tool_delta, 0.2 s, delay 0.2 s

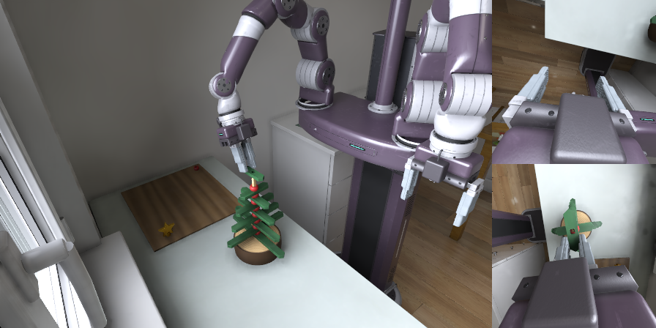R -25 455 736, 23 93 -29, -77 -1 -64, 21. L 343 412 485, 0 100 0, -58 0 82, 94. Base. Camera 1529, -3 52 85, 100 6 0

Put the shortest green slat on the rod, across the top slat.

R499500503500500500492 L500500500 B500500500
